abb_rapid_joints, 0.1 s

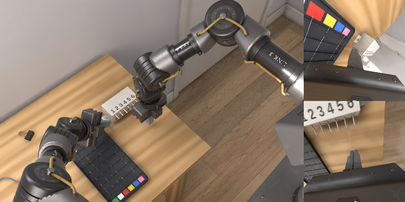R joints 95 9 -122 85 -59 8 -10, 549 -111 841, 0 0 -100, -5 -100 0, 0. L joints 88 10 -135 66 -1 26 -168, 643 3 842, 8 -69 -72, 35 -65 67, 0. Torso joints 734. Camera 118 326 1915, 38 -39 -84, -71 -70 1
T_ROB_R: MoveAbsJ [95.5,8.9,-122.0,85.3,-59.3,7.8,-10.2], vmax, fine, tool0;
T_ROB_R: g_MoveTo 0.2;
T_ROB_L: MoveAbsJ [88.5,10.4,-134.9,65.9,-0.8,25.9,-168.3], vmax, fine, tool0;
T_ROB_L: g_MoveTo 0.0;
Set_torso [734.2];

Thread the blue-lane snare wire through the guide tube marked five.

T_ROB_R: MoveAbsJ [95.4,8.8,-122.1,85.0,-59.2,7.9,-10.4], vmax, fine, tool0;
T_ROB_R: g_MoveTo 0.1;
T_ROB_L: g_MoveTo 0.3;
